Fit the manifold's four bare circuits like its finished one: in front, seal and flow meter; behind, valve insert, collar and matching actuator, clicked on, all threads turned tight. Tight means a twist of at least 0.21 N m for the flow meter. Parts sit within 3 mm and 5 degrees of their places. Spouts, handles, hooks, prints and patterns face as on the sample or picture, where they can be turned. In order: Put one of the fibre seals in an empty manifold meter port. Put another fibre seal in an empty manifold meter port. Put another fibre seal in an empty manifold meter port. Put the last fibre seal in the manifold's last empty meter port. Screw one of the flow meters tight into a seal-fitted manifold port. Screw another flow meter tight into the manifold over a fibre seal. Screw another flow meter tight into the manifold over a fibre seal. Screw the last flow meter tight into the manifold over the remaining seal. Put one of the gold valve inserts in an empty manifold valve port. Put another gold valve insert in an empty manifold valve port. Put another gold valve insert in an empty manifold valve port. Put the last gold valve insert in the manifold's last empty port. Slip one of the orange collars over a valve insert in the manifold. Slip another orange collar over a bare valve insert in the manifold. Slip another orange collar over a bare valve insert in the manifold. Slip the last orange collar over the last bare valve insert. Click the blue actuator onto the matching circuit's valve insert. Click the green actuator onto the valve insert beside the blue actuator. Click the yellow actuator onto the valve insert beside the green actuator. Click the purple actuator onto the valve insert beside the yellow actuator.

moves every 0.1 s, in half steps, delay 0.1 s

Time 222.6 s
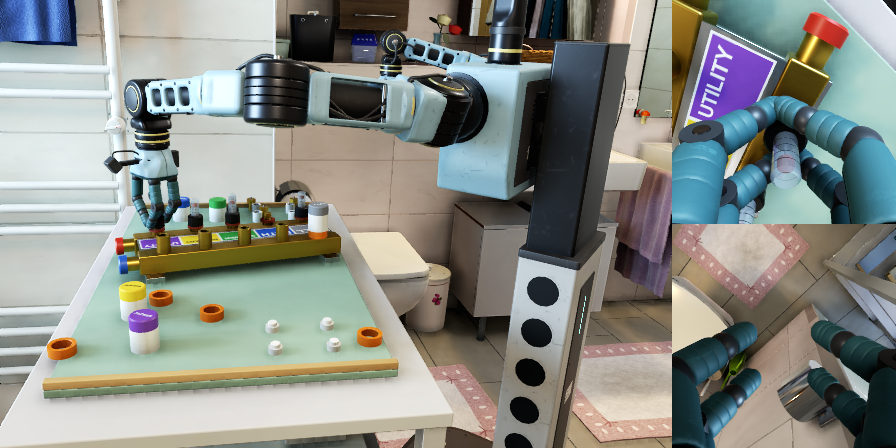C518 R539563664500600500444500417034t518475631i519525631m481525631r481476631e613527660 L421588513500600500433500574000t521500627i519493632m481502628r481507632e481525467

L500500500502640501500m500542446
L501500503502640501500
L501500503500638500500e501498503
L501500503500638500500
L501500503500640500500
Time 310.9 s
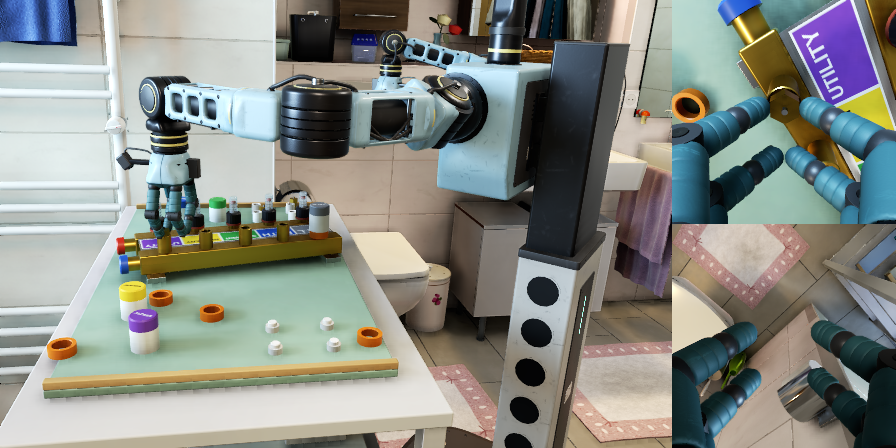C518 R539563664500600500443500417034t518475631i519525631m481525631r481476631e613527660 L435585491500600500513500599019t519518631i519483631m481491628r481509628e496530445

L503426499m500492502r500507502
L502430501t500501500m500492502r500507502
L502446501m500493502r500506502
L502466501
Lr500503501
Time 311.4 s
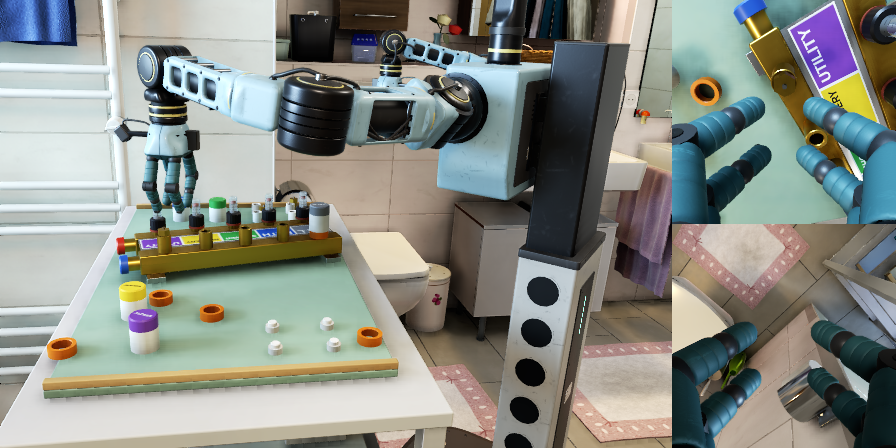C518 R539563664500600500443500417034t518475631i519525631m481525631r481476631e613527660 L435572491500600500513500599024t519520631i519480631m481482630r481518630e496529446

hold
hold
hold
B498497505
B492488519
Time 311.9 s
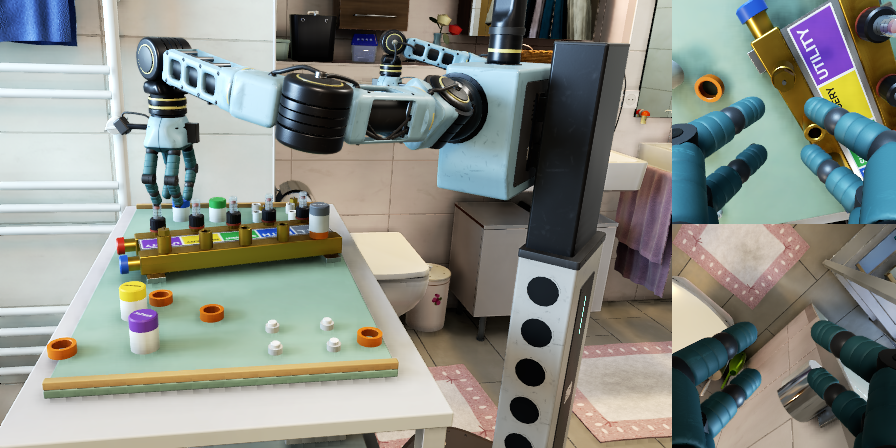C518 R539563664500600500444500417034t518475631i519525631m481525631r481476631e613527660 L435571491500600500513500599024t519521631i519480631m481480631r481520631e496528446

B485476536
B482470545
B483473541
B489483526
hold
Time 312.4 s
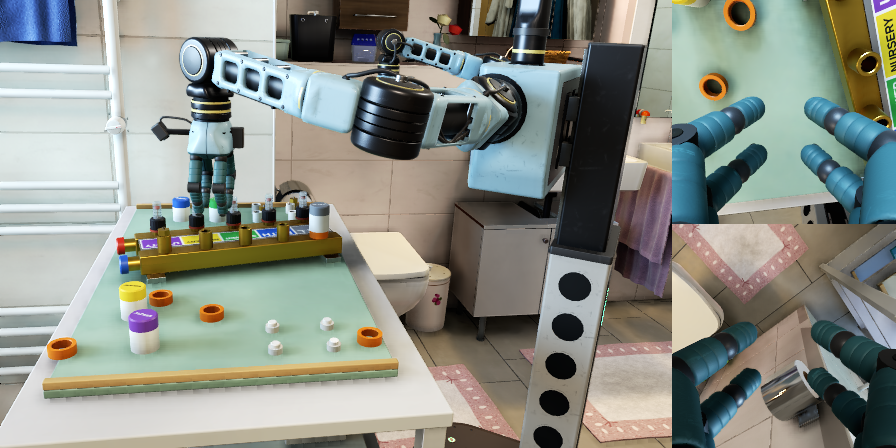C518 R537563663499600500455500411034t518475631i519525631m481525631r481476631e610527668 L457569477500600500500500600024t519521631i519480631m481480631r481520631e520528440

hold
hold
hold
hold
hold
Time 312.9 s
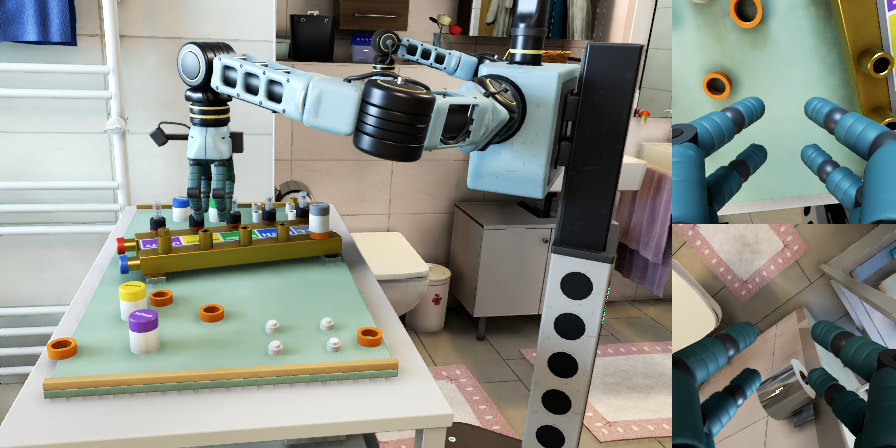C518 R535563662500600500455500410034t518475631i519525631m481525631r481476631e609527669 L456571476501600500499500600024t519521631i519480631m481480631r481520631e522528440

hold
hold
hold
hold
hold
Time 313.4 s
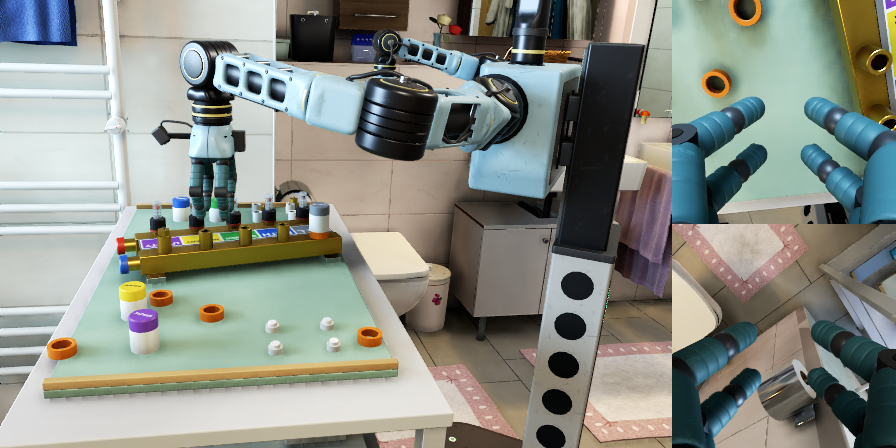C518 R535563662500600500455500410034t518475631i519525631m481525631r481476631e609527669 L456571476500600500499500600024t519521631i519480631m481480631r481520631e522528440

hold
hold
L506494513t500501500i500498500m500498500r500501500
L514488532499502502500
L523484563499504502500i500499500
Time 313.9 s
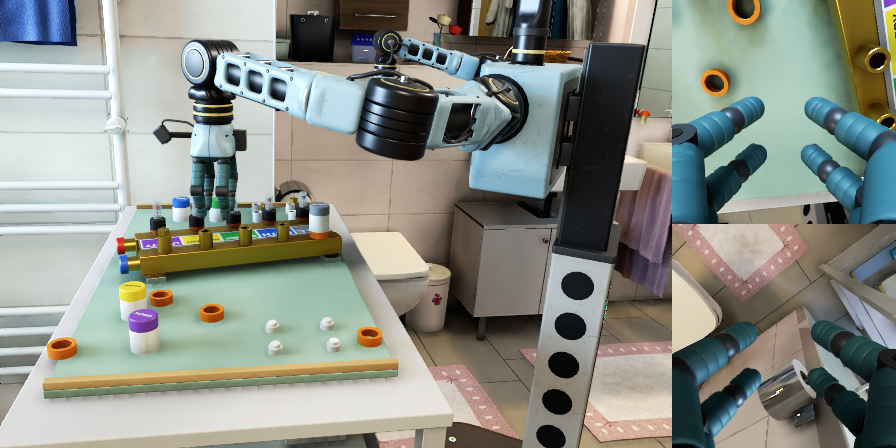C518 R535563662500600500455500411034t518475631i519525631m481525631r481476631e609527669 L456570477500600500499500600025t519521631i519479631m481480631r481520631e522528440

L533486592r500501500
L541490615500506500500
L545494627500510500500
L547498635501514498500
L548500638501514498500e458456552
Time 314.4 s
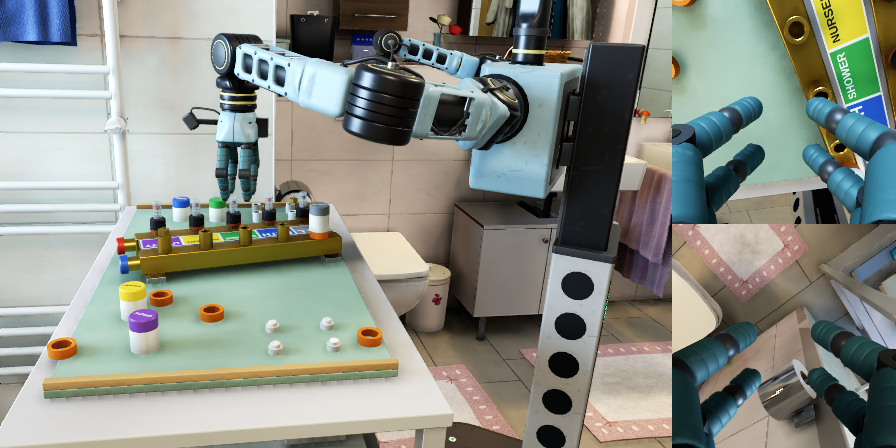C518 R535563662500600500455500411034t518475631i519525631m481525631r481476631e609527669 L463568498499600499504501600027t519521631i519478631m481478631r481521631e518524444

L548504638503516499500
L549506636503518499500
L551510637503522499500
L551514637503524499500
L548516638503522499500e455466599
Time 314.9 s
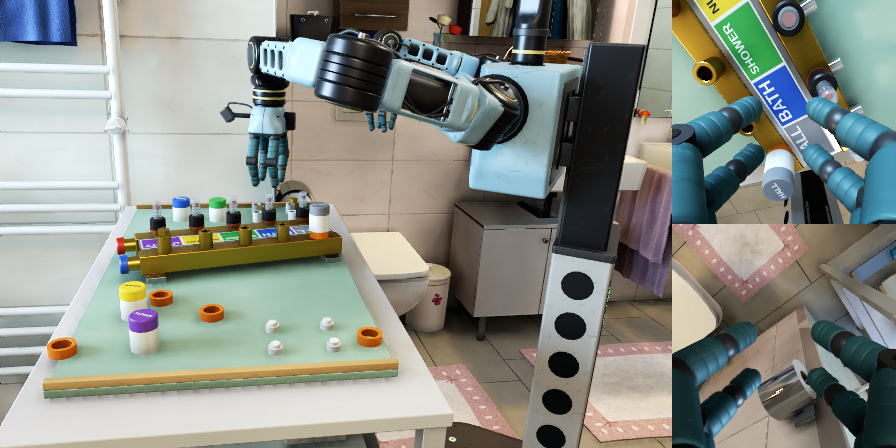C518 R535563662500600500455500411034t518475631i519525631m481525631r481476631e609528669 L473569527500600499517501599027t519521631i519478631m481478631r481522631e508516457

L549520636503522499500
L547524635503520499500
L547530635503518499500
L547538633502514501500
L545548627502512501500
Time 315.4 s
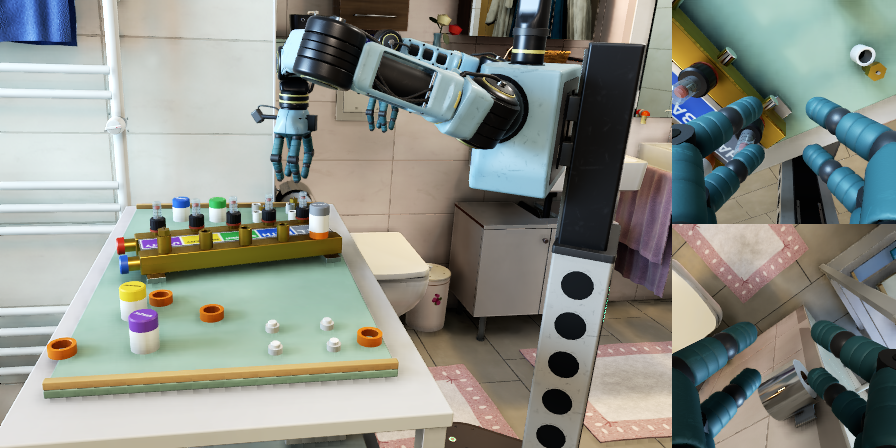C518 R535563663500600500455500411034t518475631i519525631m481525631r481476631e609527669 L482574555500600499531501595027t519521631i519478631m481478631r481522631e500511479

L540558612502510501500e488514614
L533564592503508499500
L522562564
L513554536504504500500
L507536516
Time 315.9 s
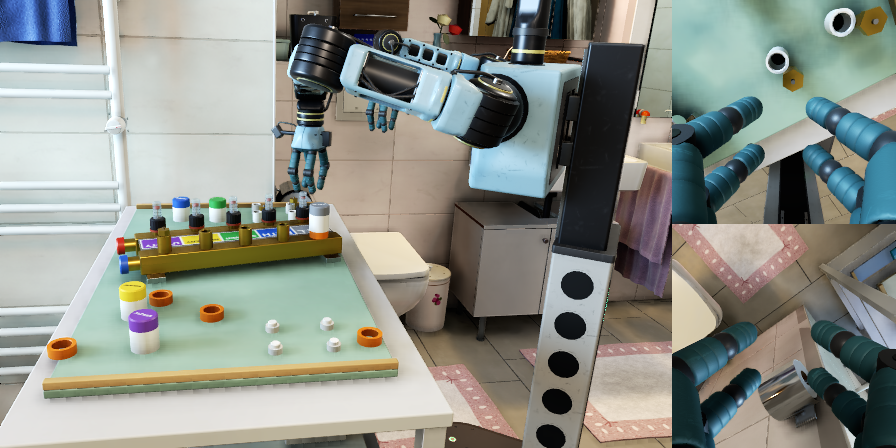C518 R535564663500600500455500411034t518475631i519525631m481525631r481476631e609527669 L489586576500600499537501593027t519521631i519478631m481478631r481522631e497513501

hold
hold
hold
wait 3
L500500496
L499500495
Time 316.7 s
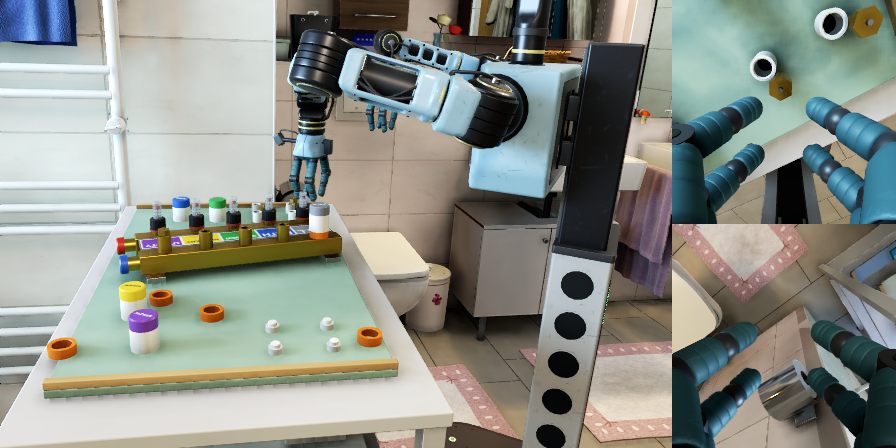C518 R535563663500600500455500411034t518475631i519525631m481525631r481476631e609527669 L490590577500600500538500593027t519521631i519478631m481478631r481522631e497516503

hold
L500498496
hold
hold
hold
L502500501500478500500
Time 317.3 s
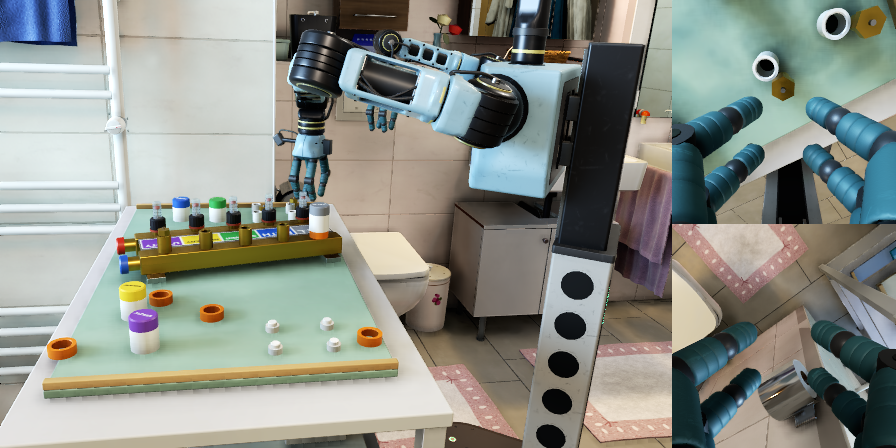C518 R535563663500600500455500410034t518475631i519525631m481525631r481476631e609527669 L489590577500600500538500593027t519521631i519478631m481478631r481522631e497516502

L501502505500456500500
L501504510500432500500
L502506513500418500500
L501512510499418502500
L501522505499430502500e504498521
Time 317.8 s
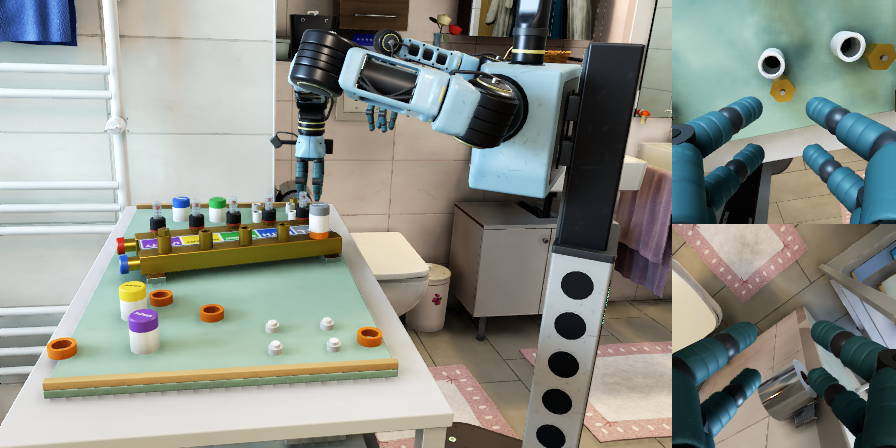C518 R535563663500600500455500411034t518475631i519525631m481525631r481476631e609527669 L490591579500600500499500600027t519521631i519478631m481478631r481522631e497515505

L501532503500454500500
L500536500
L501534498
L502528497
L502518497
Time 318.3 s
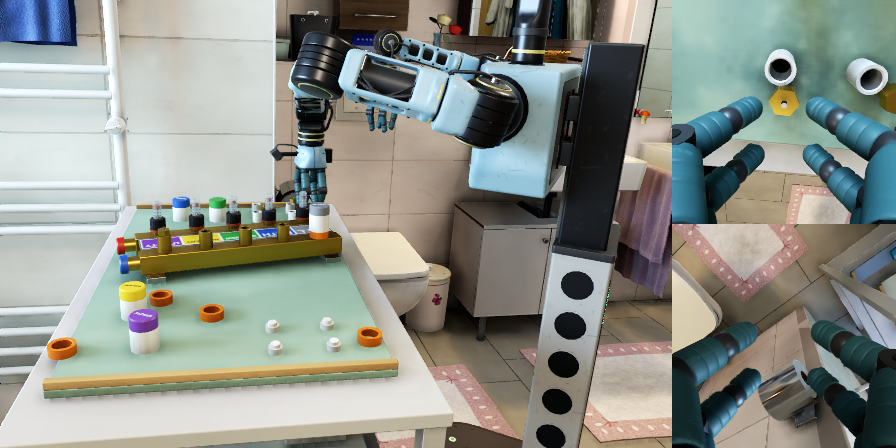C518 R535563663500600500455500410034t518475631i519525631m481525631r481476631e609527669 L489597580500600499474501596027t519521631i519478631m481478631r481522631e497517508

hold
hold
hold
L501500498t500496500i500505500m500504500r500495500
hold
Lt500496500i500505500m500504500r500495500
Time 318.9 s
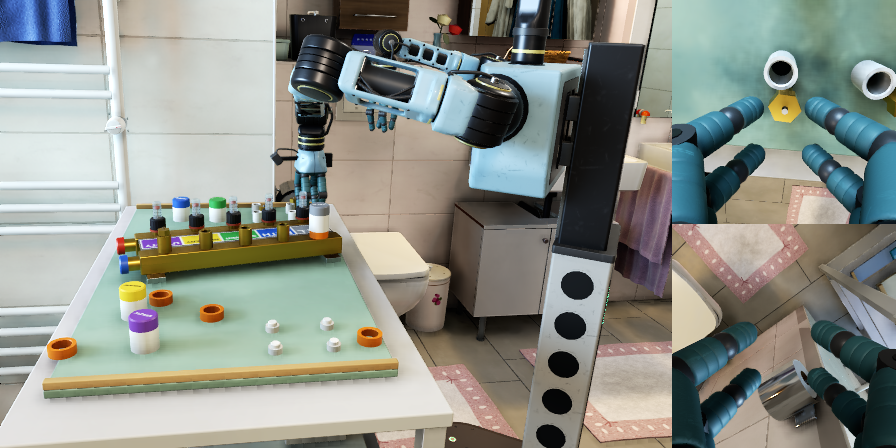C518 R535563663500600500455500411034t518475631i519525631m481525631r481476631e610527669 L490599580500600500474501596023t519520631i519480631m481480631r481520631e497518508

Lt500496500i500505500m500504500r500495500
Lt500496500m500504500
L499496497t500498499i500504499m500502499r500497499
L499482497t500496498i500508497m500506498r500493497
L500464496t500493497i500513494m500510496r500489495
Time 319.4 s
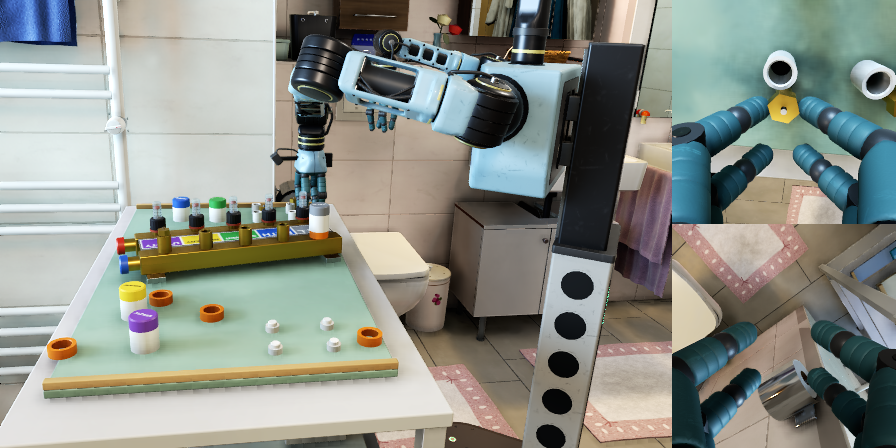C518 R535563663500600500455500411034t518475631i519525631m481525631r481476631e609527669 L490599580500600499474501597016t519516631i519484631m481485630r481514631e497518508

L500440484502498501500
L500422465t500492497i500512495m500508497r500493497
L497412435500494500500m500504499
L494410408498492499500r500497499
L492416388498488499500t500492498
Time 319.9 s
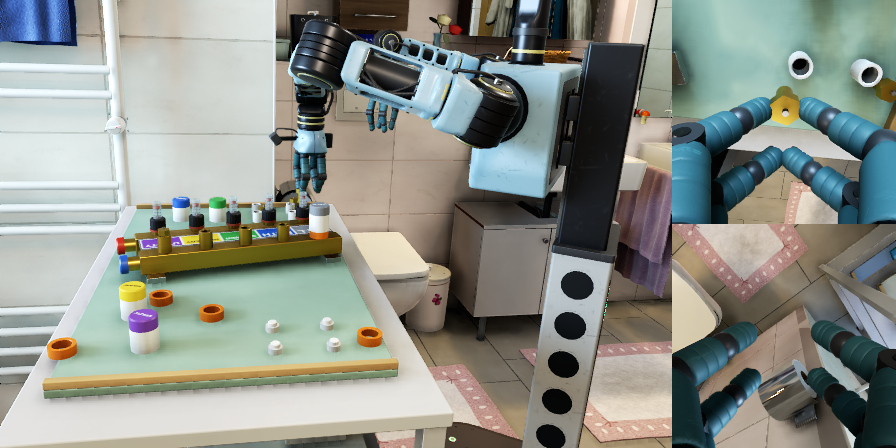C518 R535564663500600500455500410034t518475631i519525631m481525631r481476631e610527669 L489585573500600500472500596013t519515630i519486630m481493628r481506627e497512501

L492424377498486499500
L492434369498482499500e529482377
L489442366498480499500
L492452362498480499500
L491460359498480499500
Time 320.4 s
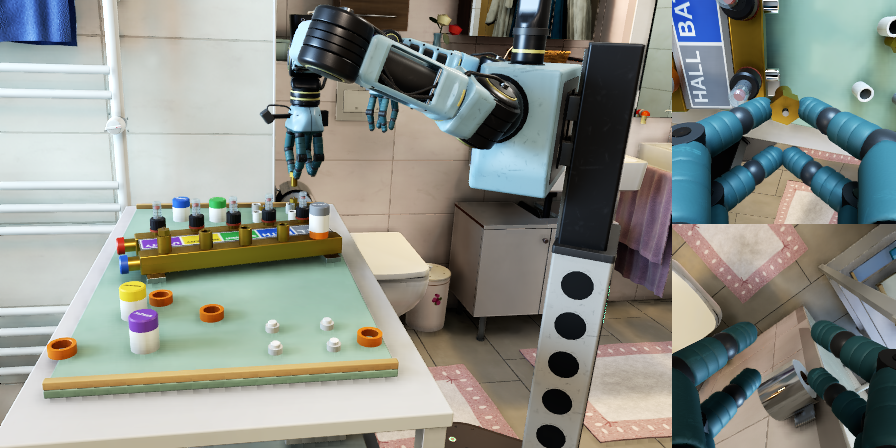C518 R535563663500600500455500410034t518475631i519525631m481525631r481476631e609527669 L487570548499600501461499592013t519515631i519486630m481493628r481506627e502507475

L490478357498482499500
L491498359498486499500
L494526378498488499500
L495550404
L497560438496494500500
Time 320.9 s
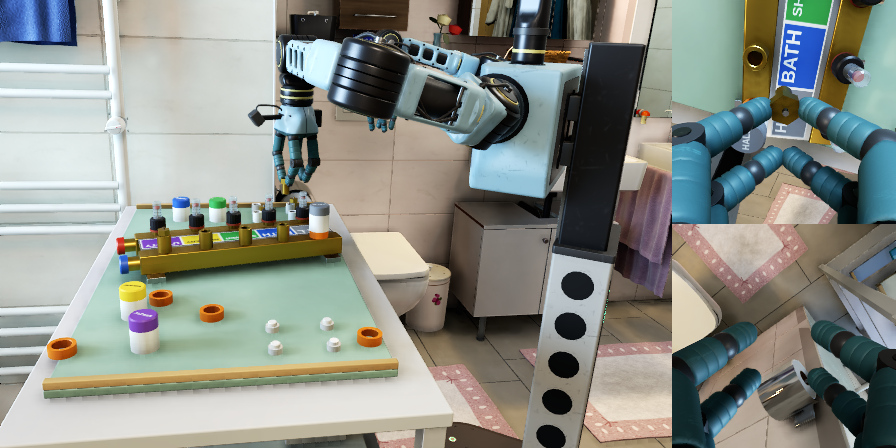C518 R535563662500600500455500410034t518475631i519525631m481525631r481476631e609527669 L484569520500600501451499587013t519515631i519486630m481493628r481506627e513517450

L499556467
L501538487
hold
hold
hold
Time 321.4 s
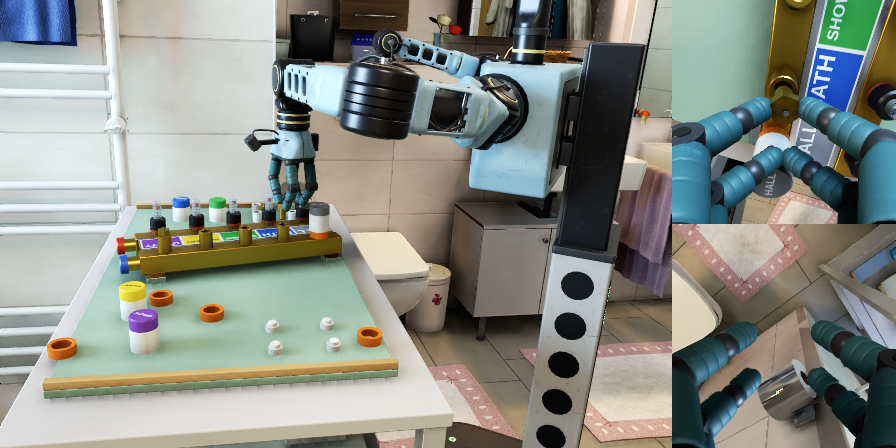C518 R535563663500600500455500410034t518475631i519525631m481525631r481476631e609527669 L484578514500600499449500586013t519515631i519486630m481493628r481506627e517523445

hold
hold
hold
L503498499
L504498500
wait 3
L499504502502484501500
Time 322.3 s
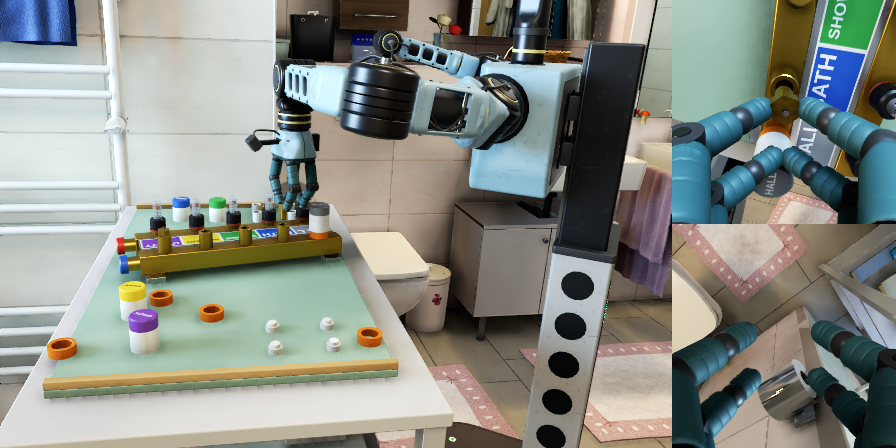C518 R535563662500600500455500410034t518475631i519525631m481525631r481476631e609527669 L484578514500600499449500586013t519515631i519486630m481493628r481506627e517523445

L496508502502470501500
L498516503502468501500
L499520502500474500500
L502524501
L501524498
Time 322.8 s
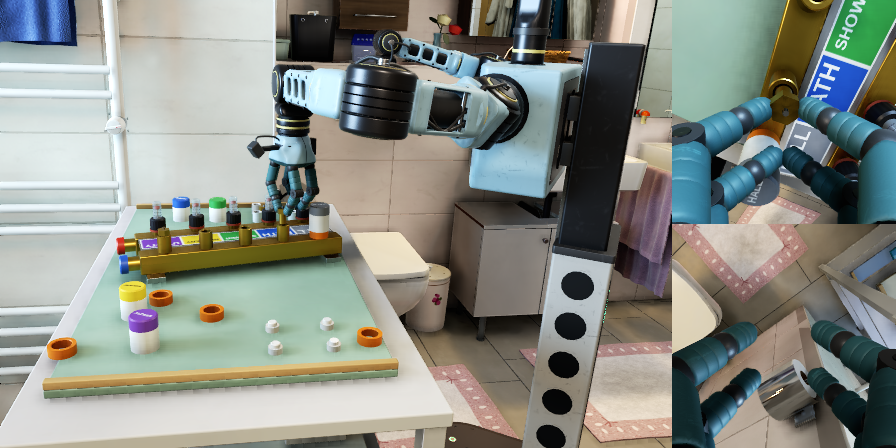C518 R535563662500600500455500410034t518475631i519525631m481525631r481476631e609527669 L483581515500600500435500576013t519515631i519486630m481493628r481506627e516524446

L503524499
L503522499
hold
hold
hold
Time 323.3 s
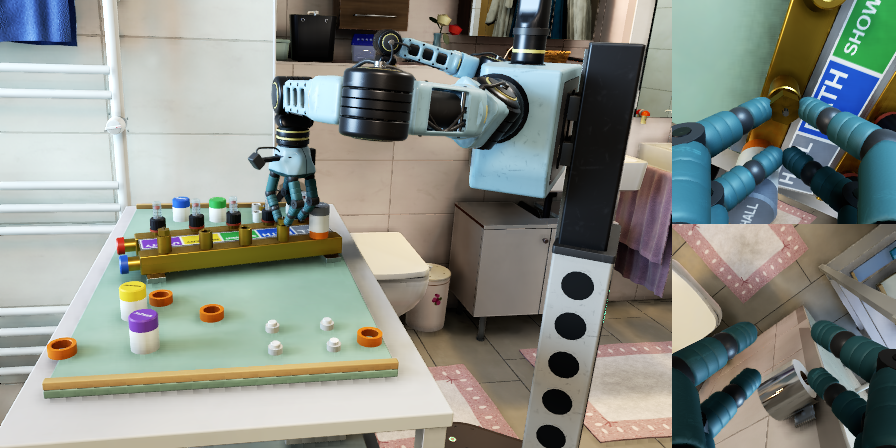C518 R535563662500600500455500410034t518475631i519525631m481525631r481476631e609527669 L484585515500600500434500575013t519515631i519486630m481493628r481506627e516524446

hold
Lt500494498i500508498m500502499r500498499
Lt500498499i500503499m500501499r500499499
Lt500501500i500499500m500499500r500501500
L500496500t500504500i500497499m500497500r500503500
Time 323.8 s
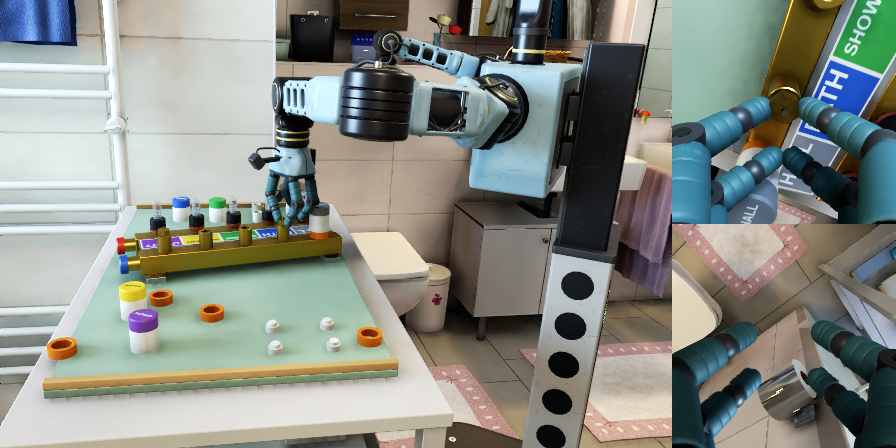C518 R535563662500600500455500411034t518475631i519525631m481525631r481476631e609527669 L484585515500600500434500575015t519516631i519485631m481492628r481506627e516525446

L500484500t500504500i500496499m500496500r500504500
L501466498
L503442499t500501500i500499500m500495501r500505501
L503424499i500499501m500494502r500507502
L500426507t500501500i500499501m500493502r500508503
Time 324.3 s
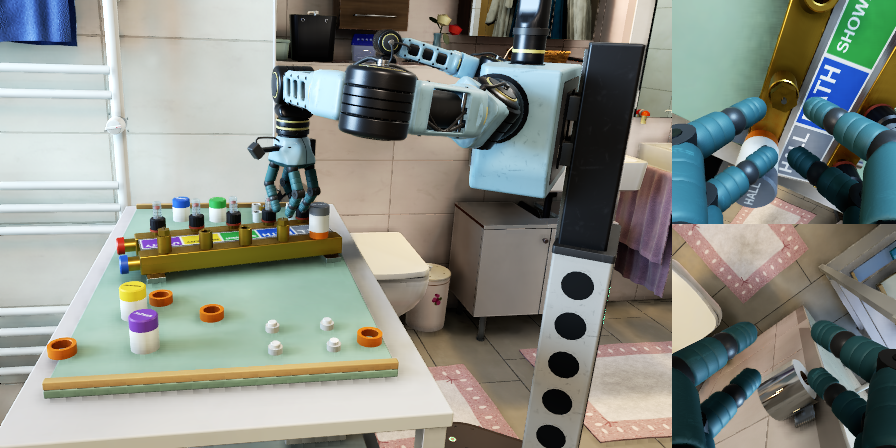C518 R535563662500600500455500410034t518475631i519525631m481525631r481476631e609527669 L483579515500600500434500575022t519520631i519481630m481487628r481511628e516524446

L497438521m500494502r500507503
L488462551500498500500r500505502
L481482582i500499500m500497501r500504501
L475502608500496500500e442446598
L471514623500494500500
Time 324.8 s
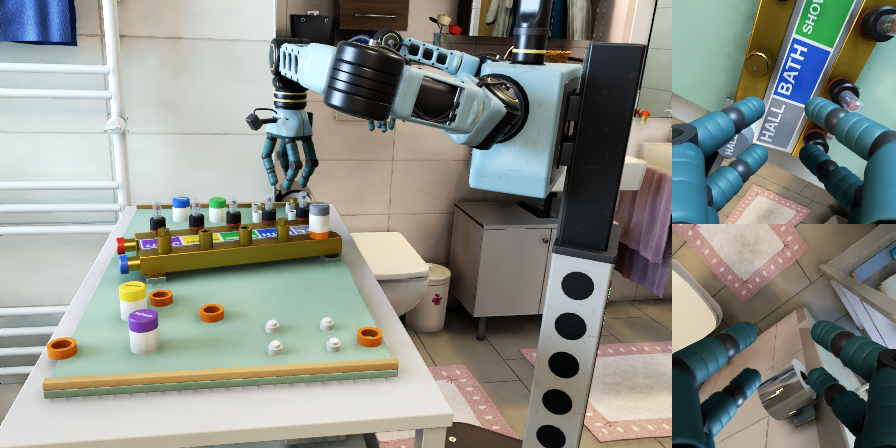C518 R535563662500600500455500411034t518475631i519525631m481525631r481476631e609527669 L481569524500600500434500575025t519521631i519480631m481481631r481519631e512518452

L469524630502492501500
L469530633502492501500
L469536633502492501500
L470540631503492502500
L469544630503492502500
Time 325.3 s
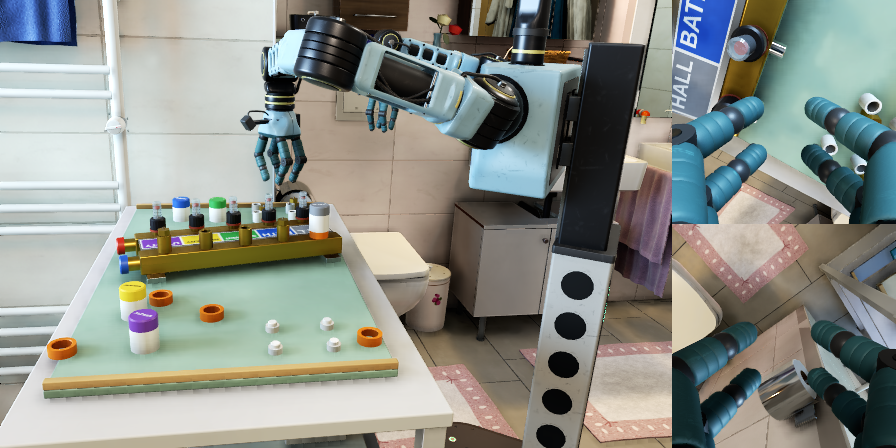C518 R535563663500600500455500411034t518475631i519525631m481525631r481476631e609527669 L474575551501600499430501571025t519521631i519479631m481480631r481520631e500511477

L471548627503492502500
L473552615
L478552599
L482548573
L487542548503498502500
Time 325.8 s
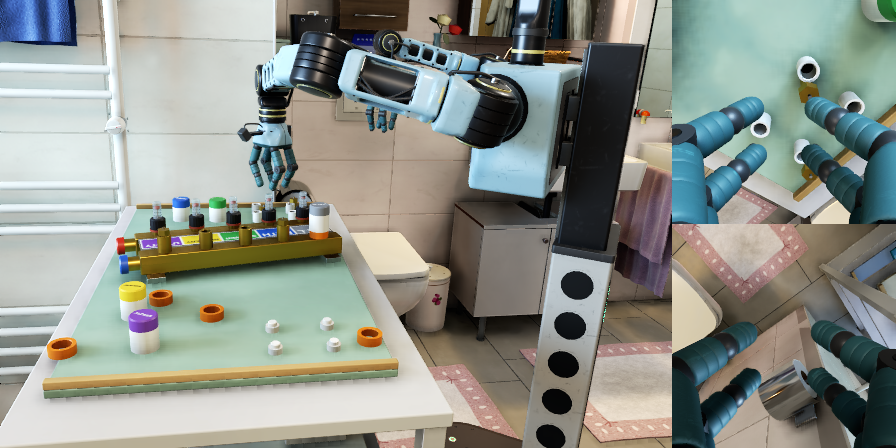C518 R535564663500600500455500411034t518475631i519525631m481525631r481476631e609527669 L468585576501600499427501568025t519521631i519479631m481480631r481521631e497516504

L493528524
hold
hold
hold
hold
hold
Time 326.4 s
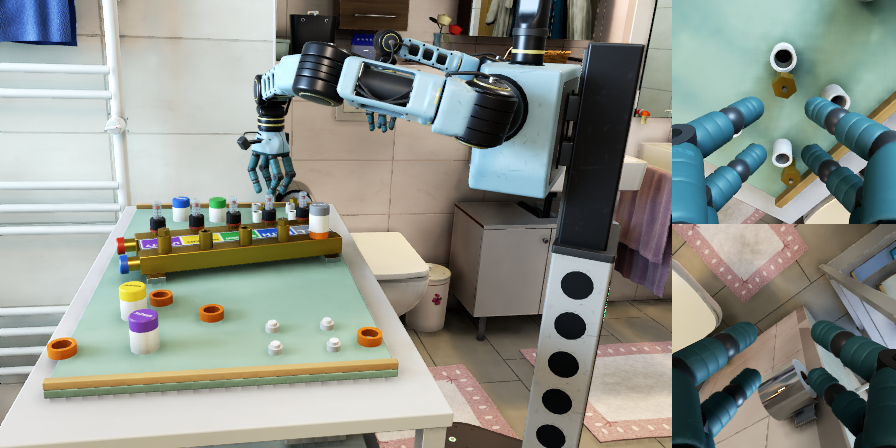C518 R535563663500600500455500411034t518475631i519525631m481525631r481476631e610528669 L467590581500600500427500568025t519521631i519479631m481480631r481521631e497520511

hold
L500500496
L501500494
hold
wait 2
L497502501500484500500t500501500i500499500m500499500r500501500
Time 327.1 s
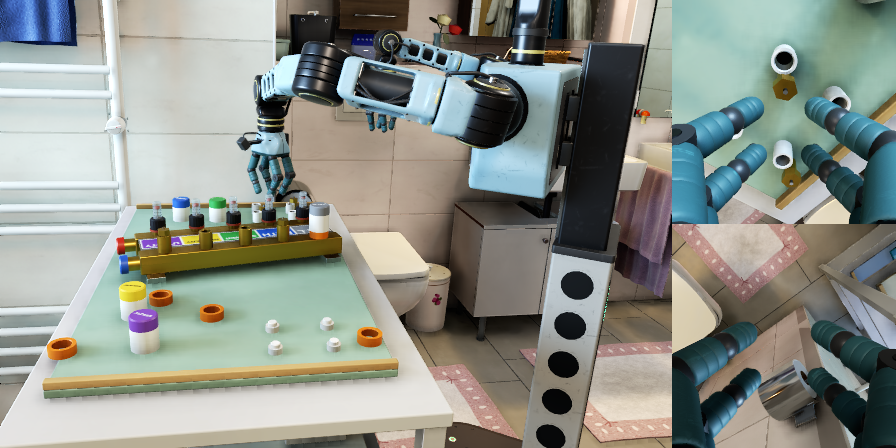C518 R535563663500600500455500410034t518475631i519525631m481525631r481476631e610528669 L467590580500600500426500568025t519521631i519479631m481480631r481521631e497520511

L495506501500468500500
L495520501500462500500e502506520
L496530500500466500500m500499500
L498536499499478502500
L501534498
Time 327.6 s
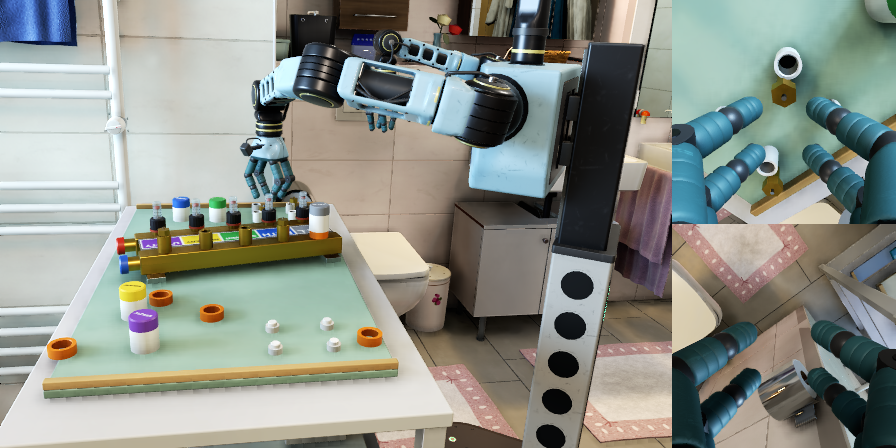C518 R535563663500600500455500410034t518475631i519525631m481525631r481476631e610527669 L466593581500600500415500552027t519522631i519478631m481479631r481521631e497521513

L502530497
L501524498
hold
L501506498
hold
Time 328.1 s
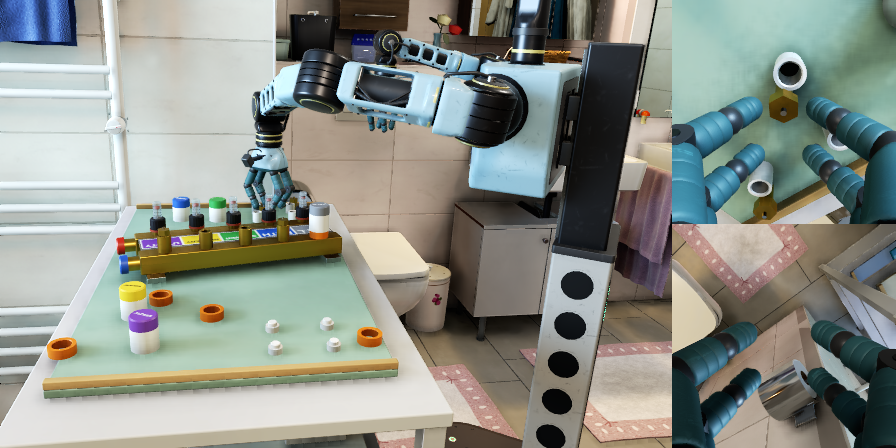C518 R535563663500600500455500410034t518475631i519525631m481525631r481476631e610527669 L466599581500600500413500549027t519522631i519478631m481478631r481521631e497524514

L502500497
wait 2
Lt500496500i500505500m500505500r500495500
hold
Lt500496500
Lt500496500i500504500m500505500r500496500
Lt500499500i500502500m500502500r500498500
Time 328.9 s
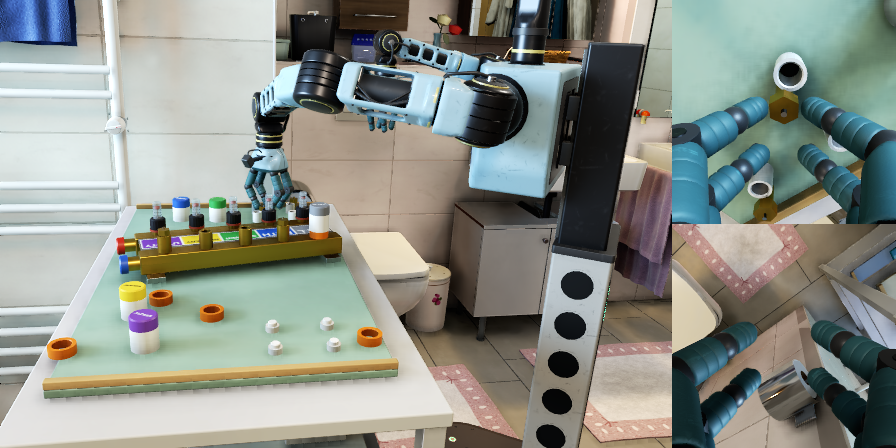C518 R535563663500600500455500411034t518475631i519525631m481525631r481476631e610527669 L466599581500600500413500549019t519518631i519483631m481483631r481517631e497524514

L501496498t500496499i500507498m500507498r500493498
L501482498t500493498i500511496m500510496r500489496
L500464496t500492497i500513495m500512495r500488495
L499436483t500492497r500491496
L496414467500502500500t500492497i500513495
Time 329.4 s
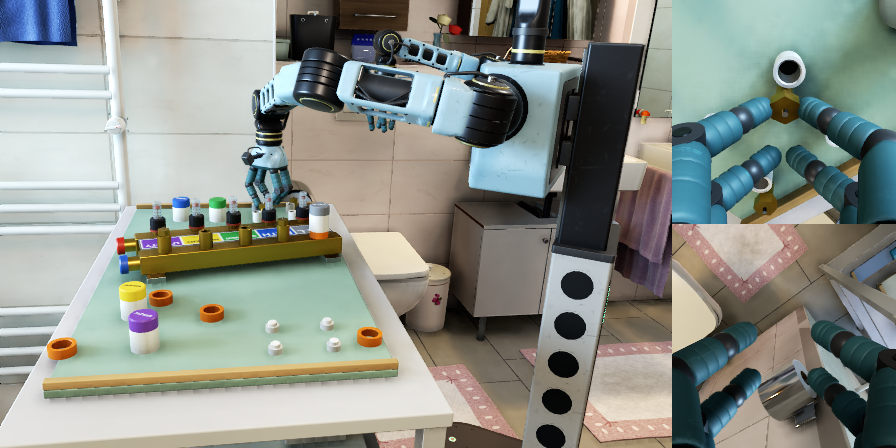C518 R535564663500600500455500410034t518475631i519525631m481525631r481476631e610527669 L466597581500600500413500549014t519515631i519485630m481492628r481507628e497523513

L490406438
L486410410501504498500m500504499r500496499
L480420385501506498500
L478430373501510498500
L475442366498512499500
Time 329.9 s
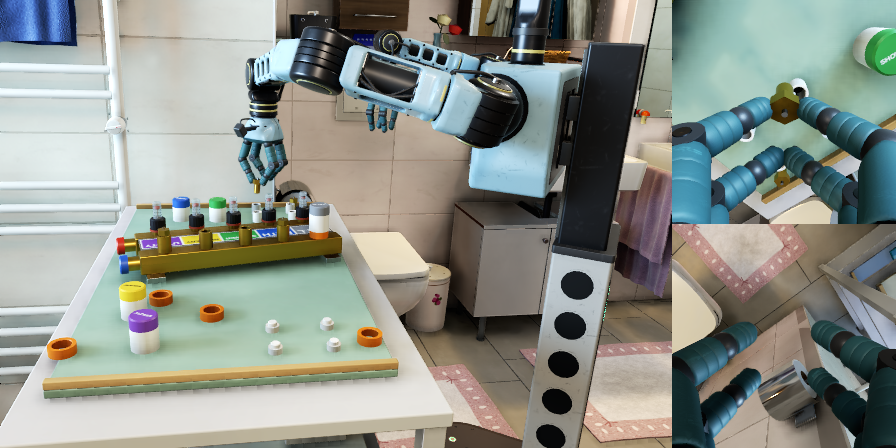C518 R535564663500600500455500410034t518475631i519525631m481525631r481476631e610527669 L463579568499600500414499551013t519515630i519486630m481493628r481506628e497514499

L475452362498512499500e518484396
L475462359498512499500
L476470357498514499500
L477478356498514499500
L475486355498512499500
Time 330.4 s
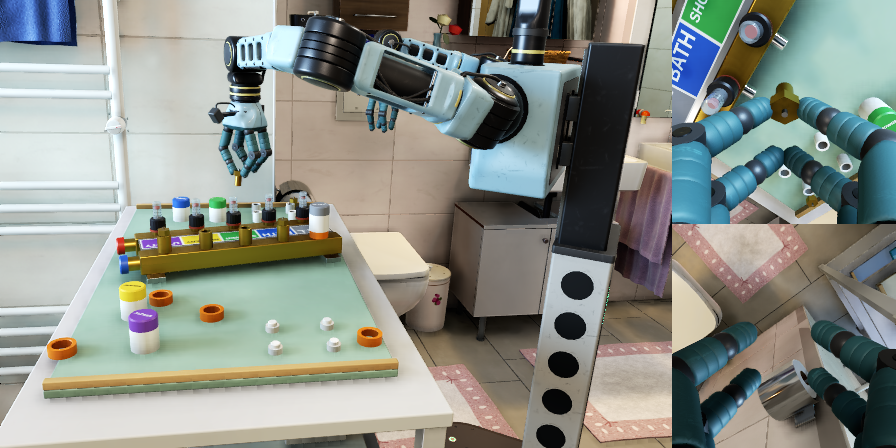C518 R535563663500600500455500411034t518475631i519525631m481525631r481476631e609528669 L458569540499600501419499558013t519515630i519486630m481493628r481506628e501511476

L475498355498510499500
L475510359498508499500
L478528373498506499500
L482544394
L488552427497504501500
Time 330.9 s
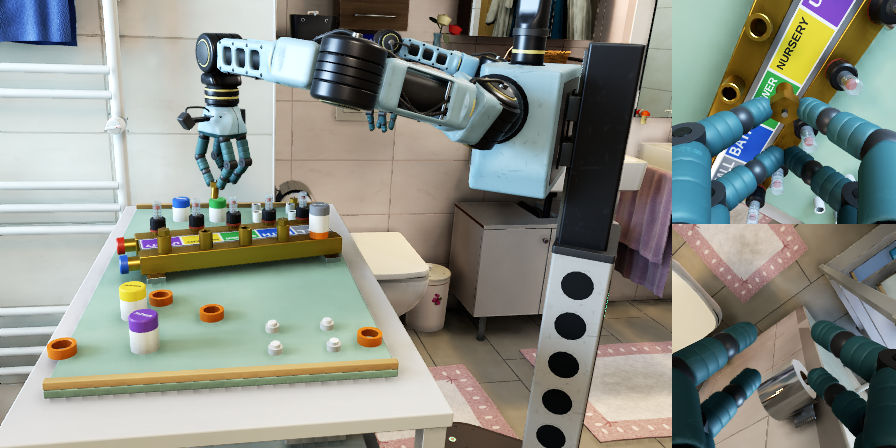C518 R535563662500600500455500410034t518475631i519525631m481525631r481476631e609528669 L452569512500600501423499564013t519515630i519486630m481493628r481506628e507517458

L494550459
L500534481
hold
hold
hold
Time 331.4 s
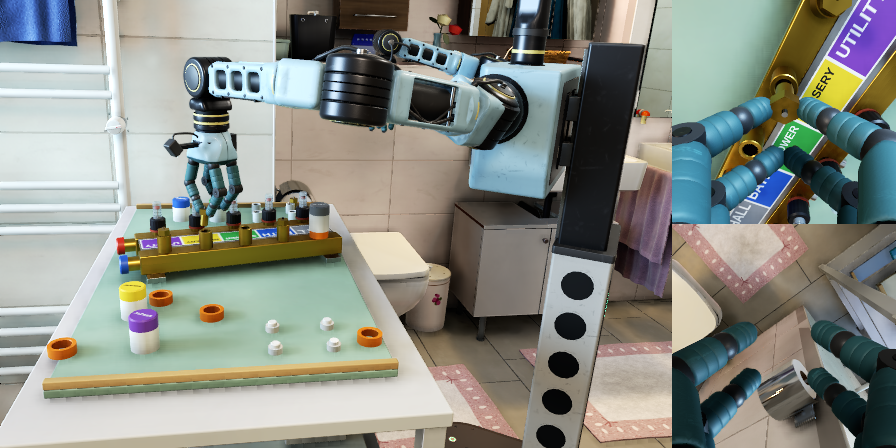C518 R535563662500600500455500411034t518475631i519525631m481525631r481476631e609528669 L450578502500600500424500565013t519515630i519486630m481493628r481506628e510521453

hold
hold
hold
L503498502
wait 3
L501508498e497494505
L499518497
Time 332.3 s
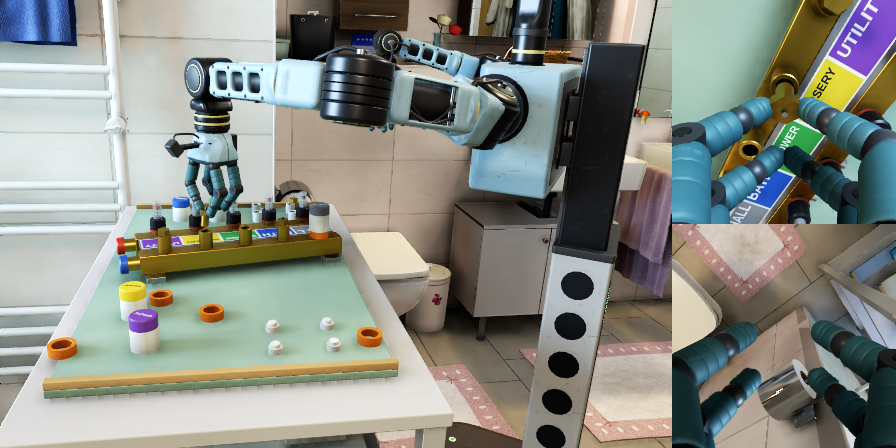C518 R535563662500600500455500410034t518475631i519525631m481525631r481476631e609528669 L450578502500600500424500565013t519515630i519486630m481493628r481506628e510521453

L499526497
L501528498
L501528498
L501528498
L501522498
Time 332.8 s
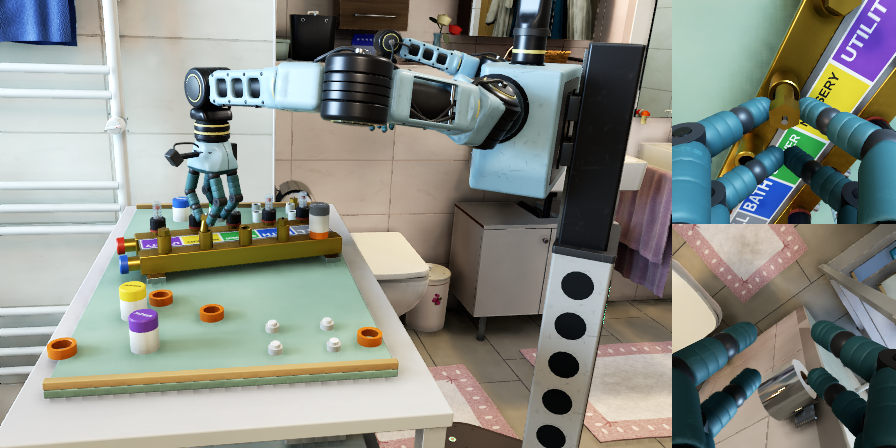C518 R535563663500600500455500411034t518475631i519525631m481525631r481476631e609527669 L450582502500600500424500565013t519515630i519486630m481493628r481506628e509521454

hold
Lt500495499i500509497
Lt500495499i500510497m500505498r500495498
Lt500496499i500508498m500503499r500497499
Li500508497
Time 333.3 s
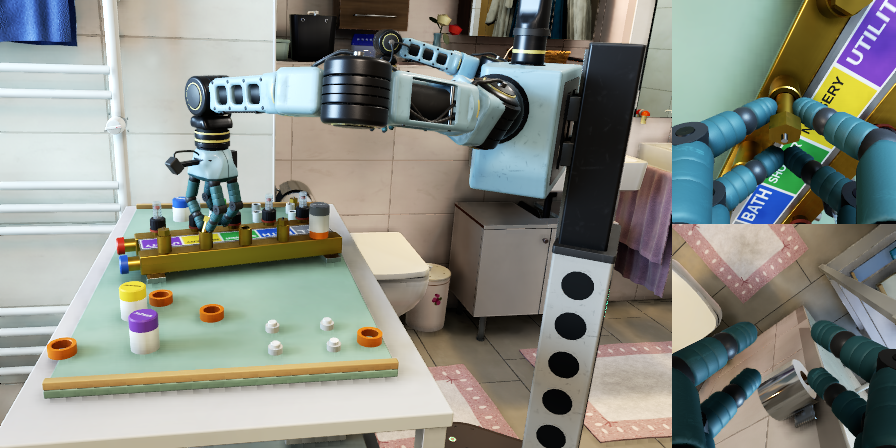C518 R535563662500600500455500410034t518475631i519525631m481525631r481476631e609528669 L450585502500600500424500565008t519512630i519488630m481494628r481506628e509522454

L499500497t500498499i500506498m500500501r500499500
L499500497t500499500i500503499m500498501r500502501
L499498497t499500500m500497501r500503501
L499498497i500501499r500503501
Li500501500m500497501r500503501
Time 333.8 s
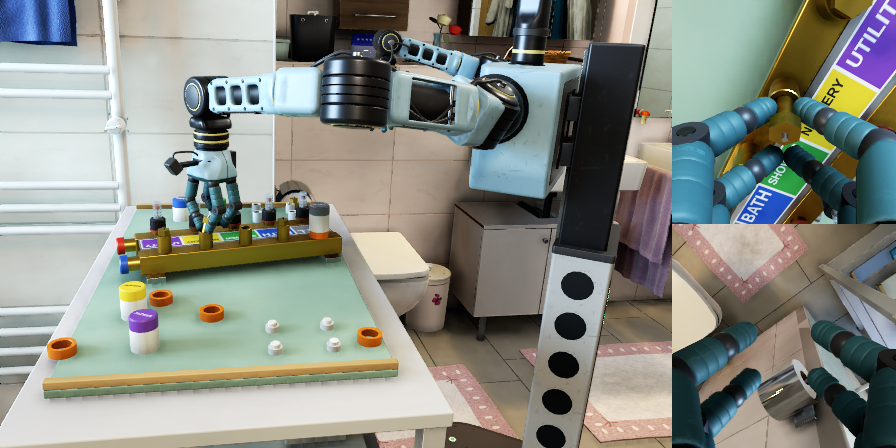C518 R535563662500600500455500410034t518475631i519525631m481525631r481476631e609528669 L450585502500600500424500565009t519513630i519488630m481492629r481508629e509522454

Lt501500500
Lt501499500m500499500r500500501
Li500503499m500501500r500499500
hold
hold
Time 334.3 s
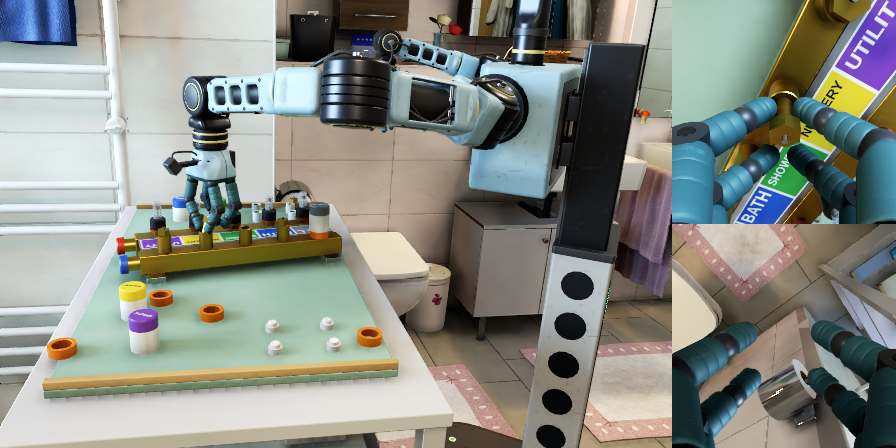C518 R535563662500600500455500410034t518475631i519525631m481525631r481476631e609528669 L449585501500600500424500565009t519513630i519488631m481489630r481510630e509522454

L501500498i500501500m500499500
Lt500500499i500499500m500499500r500501500
L501500498t500502500i500497500m500497500r500503500
Lt500505500i500495500m500495500r500505500
Lt500506501i500493501m500492501r500509501
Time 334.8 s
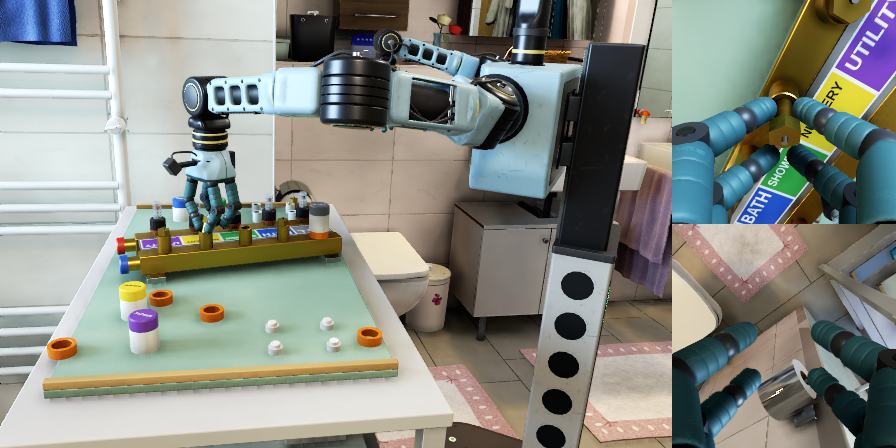C518 R535563662500600500455500411034t518475631i519525631m481525631r481476631e609528669 L449585501500600500424500565010t519513630i519487630m481489630r481510630e509522454

Lt500505501m500493501r500508501
Lm500494501r500506501
Lt500502500i500498500
Lr500502500
Li500499500
Lr500501500
hold
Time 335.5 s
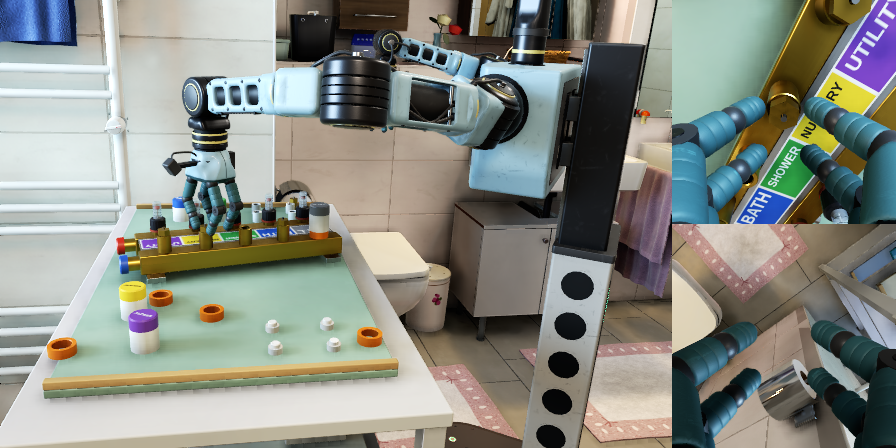C518 R535563662500600500455500411034t518475631i519525631m481525631r481476631e609528669 L449585501500600500424500565024t519520631i519480631m481480631r481520631e509522454

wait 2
L505500503500498500500t500496500i500505500m500505500r500496500
L508500507500496500500
L508500507500494500500t500496500i500505500r500496500
L504498505500494500500t500499500i500502500m500501500r500499500
L503498502500494500500t500497499i500507498m500505498r500495498
L502498501500494500500t500494497i500511495m500510496r500490496
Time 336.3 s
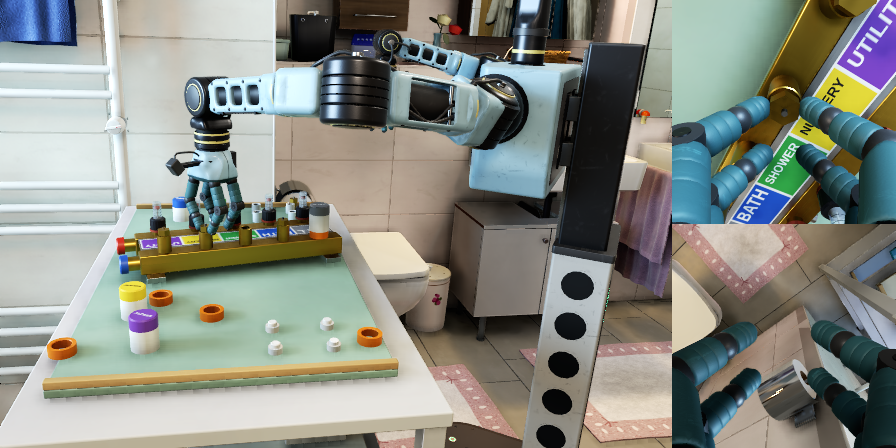C518 R535563662500600500455500410034t518475631i519525631m481525631r481476631e609528669 L450586502500600500422500563017t519517631i519484632m481485631r481516631e509522454

Lt500492497i500513494m500512495r500488495
Li500512495r500491497
Lm500505498
Li500512496
hold
hold
